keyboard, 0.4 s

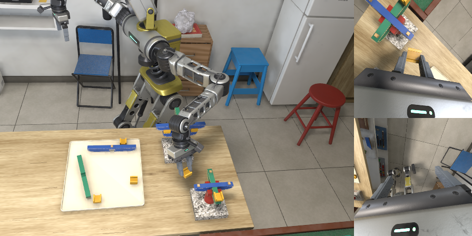R -506 861 1480, 0 100 0, -54 0 84, 110. L 132 1002 761, 21 94 -28, -80 0 -60, 32. Base. Camera 1204, 7 69 72, 100 -10 0

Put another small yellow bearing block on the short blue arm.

L> d93 r12 s4 e16 x10
